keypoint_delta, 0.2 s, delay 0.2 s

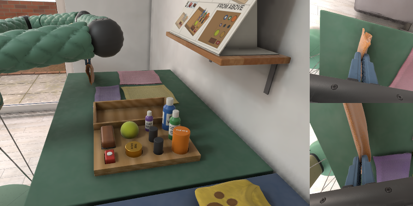R -351 329 1141, -1 100 0, 97 0 25, 5. L -398 330 1312, 0 100 0, 97 0 25, 5. Base. Camera 460, 2 44 90, 100 -4 0

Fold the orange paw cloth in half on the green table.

R519522505504500500496500498 L519522505495500499504500501 B500500500
